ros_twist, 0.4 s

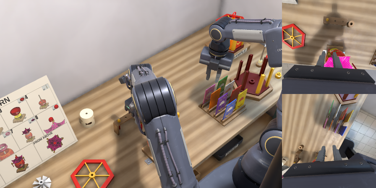R 404 -275 251, 2 -1 -100, -89 -45 -1, 24. L 471 21 175, 0 0 -100, 0 -100 0, 24. Base. Camera -161 541 1160, 53 -44 -72, -64 -77 -1

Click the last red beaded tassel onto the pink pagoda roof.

right_twist: {linear: {x: 0.000, y: 0.000, z: 0.000}, angular: {x: 0.00, y: 0.00, z: 0.00}}
right_gripper: {position: 0.024}
left_twist: {linear: {x: 0.001, y: 0.000, z: 0.027}, angular: {x: -0.01, y: -0.01, z: -0.02}}
left_gripper: {position: 0.024}
cmd_vel: {linear: {x: 0.000, y: 0.000}, angular: {z: 0.000}}
